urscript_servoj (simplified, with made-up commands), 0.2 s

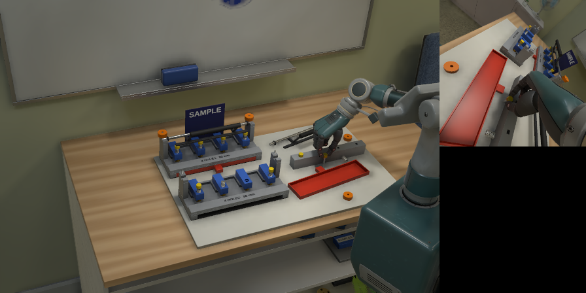R joints 71 74 -78 85 119 -66 -67, 510 -354 59, 0 -1 -100, 38 93 -1, 2, tips 15 34 124, 16 59 126, 6 44 69, -10 40 61, -21 40 55. Torso joints 575. Camera -320 953 1197, 56 -57 -60, -69 -72 4
servoj([1.2447, 1.2959, -1.3584, 1.4776, 2.0716, -1.1527, -1.1638])
rq_move(249)
set_thumb([0.015, 0.034, 0.124])
set_index([0.016, 0.059, 0.126])
set_middle([0.006, 0.044, 0.069])
set_ring([-0.010, 0.040, 0.061])
set_little([-0.021, 0.040, 0.055])
set_torso([0.575])

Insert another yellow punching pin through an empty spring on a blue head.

rq_move(255)
set_thumb([0.016, 0.042, 0.122])
set_index([0.017, 0.051, 0.123])
set_middle([0.006, 0.044, 0.067])
set_ring([-0.010, 0.040, 0.058])
set_little([-0.021, 0.040, 0.054])
